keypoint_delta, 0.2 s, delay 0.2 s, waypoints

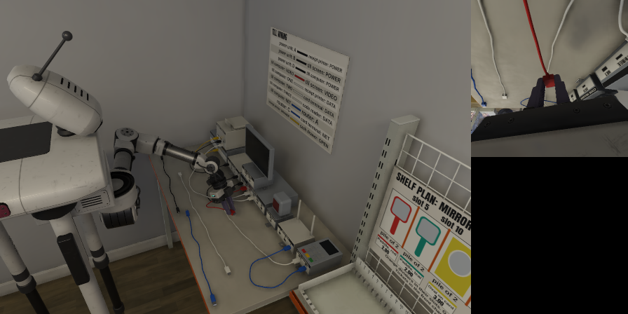R -22 966 1056, 35 90 -25, 59 0 81, 20. Base. Camera 1850, 0 55 84, 100 0 0

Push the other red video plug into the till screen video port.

R485489548532500544498500517 B500500500
